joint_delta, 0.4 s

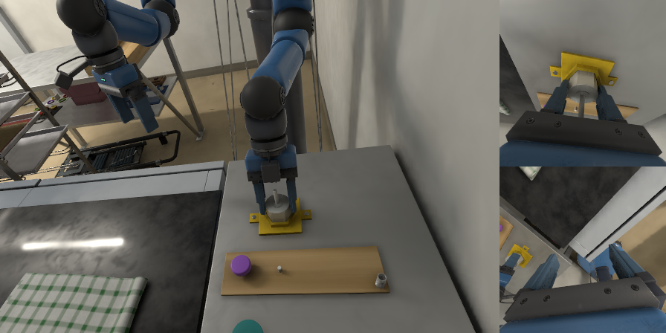R joints -32 28 89 1 -112 -146, 520 61 201, 6 5 -100, -4 -100 -6, 94. L joints 21 1 96 -4 -77 13, 479 384 43, 28 18 -94, -55 83 0, 52. Torso joints 804. Base. Camera 754 632 510, -50 -54 -68, -59 78 -19

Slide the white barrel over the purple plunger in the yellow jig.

L500500498500502500514 B500500500
